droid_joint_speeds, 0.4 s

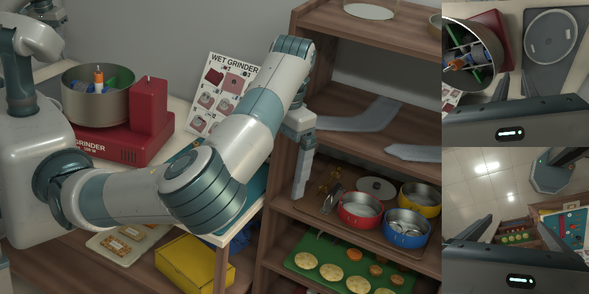R joints -2 121 29 108 -51 102 -149, 400 -449 386, 0 0 -100, 0 100 0, 128. L joints 136 97 -97 112 -81 115 -132, 374 605 259, 21 -4 -98, -49 86 -14, 32. Torso joints 625. Base. Camera -260 -1080 1012, 54 66 -53, 80 -60 7

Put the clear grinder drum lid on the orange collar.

[0.00, 0.00, 0.00, 0.00, 0.00, 0.00, 0.00, 0.00, -0.89, 0.37, 0.47, -0.09, -0.15, -0.26, -0.26, 0.75, -0.002, 0.000, 0.000, 0.000]
